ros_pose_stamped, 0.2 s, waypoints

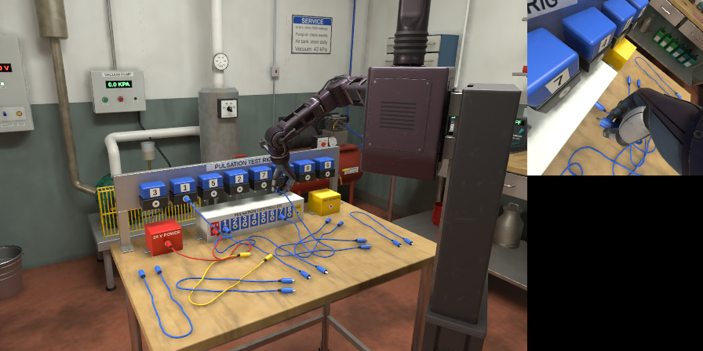R 490 -262 984, 29 25 -92, -47 -80 -37, 8, tips 13 26 105, 19 47 106, 4 46 106, -11 40 102, -23 42 92. Base. Camera -100 861 1414, 48 -83 -28, -87 -50 0
pose: {position: {x: 0.4895, y: -0.2617, z: 0.9842}, orientation: {x: -0.943, y: 0.268, z: -0.108, w: 0.164}}
gripper: {position: 0.0079}
thumb: {thumb_x: 0.0132, thumb_y: 0.0264, thumb_z: 0.1047}
index: {index_x: 0.0192, index_y: 0.0474, index_z: 0.1062}
middle: {middle_x: 0.0036, middle_y: 0.0464, middle_z: 0.1058}
ring: {ring_x: -0.0108, ring_y: 0.0398, ring_z: 0.1024}
little: {little_x: -0.0232, little_y: 0.0418, little_z: 0.0918}
base: {forward: 0.0000, left: 0.0000, turn_left: 0.000}

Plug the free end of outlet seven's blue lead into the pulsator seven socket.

pose: {position: {x: 0.4989, y: -0.2684, z: 0.9834}, orientation: {x: -0.940, y: 0.270, z: -0.132, w: 0.159}}
gripper: {position: 0.0000}
thumb: {thumb_x: 0.0141, thumb_y: 0.0471, thumb_z: 0.0969}
index: {index_x: 0.0172, index_y: 0.0346, index_z: 0.1012}
middle: {middle_x: 0.0039, middle_y: 0.0399, middle_z: 0.1028}
ring: {ring_x: -0.0106, ring_y: 0.0391, ring_z: 0.1021}
little: {little_x: -0.0233, little_y: 0.0408, little_z: 0.0914}
base: {forward: -0.0002, left: 0.0002, turn_left: 0.000}
